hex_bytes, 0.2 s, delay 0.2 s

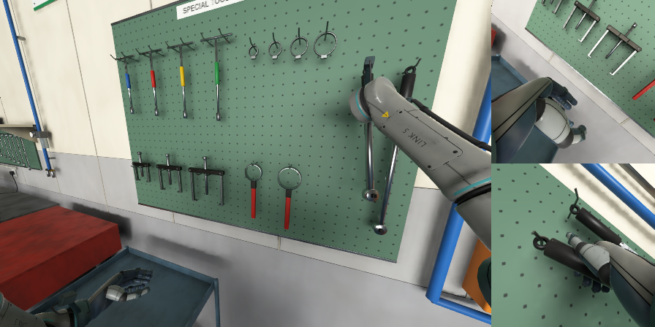R 363 -87 576, -10 -8 99, 100 0 10, 0, tips 66 96 78, 21 45 88, 5 36 81, -11 34 75, -28 42 73. L -310 471 422, 90 25 36, 38 -1 -93, 42, tips 15 -19 122, 21 -76 123, 4 -76 123, -13 -76 119, -28 -78 107. Camera 1553, 0 21 98, 100 0 0

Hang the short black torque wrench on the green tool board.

8067FD81280083080AFFF8008008008008008008008008008008008008008008008008008008008008008CC800800800800800800800800800800800800800800800
